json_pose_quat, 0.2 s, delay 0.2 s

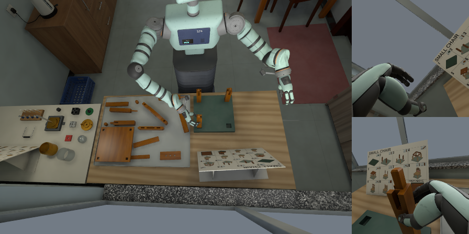R 531 21 926, -1 82 -57, 100 1 -1, 26, tips 12 20 104, 17 58 105, 4 59 105. L 519 440 1166, 38 24 -89, -89 -15 -42, 47, tips 13 -9 104, 18 -69 105, 3 -69 105. Base. Camera 941 19 2007, -37 -12 -92, -3 99 -12
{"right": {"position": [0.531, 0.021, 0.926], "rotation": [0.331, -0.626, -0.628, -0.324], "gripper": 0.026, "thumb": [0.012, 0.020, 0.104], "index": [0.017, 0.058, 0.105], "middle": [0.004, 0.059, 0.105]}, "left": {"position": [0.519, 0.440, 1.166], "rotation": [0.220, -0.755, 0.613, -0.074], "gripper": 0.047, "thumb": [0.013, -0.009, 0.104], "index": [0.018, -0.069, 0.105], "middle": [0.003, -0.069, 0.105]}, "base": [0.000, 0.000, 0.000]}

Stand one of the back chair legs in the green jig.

{"right": {"position": [0.532, 0.021, 0.925], "rotation": [0.329, -0.628, -0.626, -0.325], "gripper": 0.011, "thumb": [0.016, 0.050, 0.092], "index": [0.017, 0.036, 0.097], "middle": [0.004, 0.048, 0.101]}, "left": {"position": [0.519, 0.441, 1.166], "gripper": 0.048}}
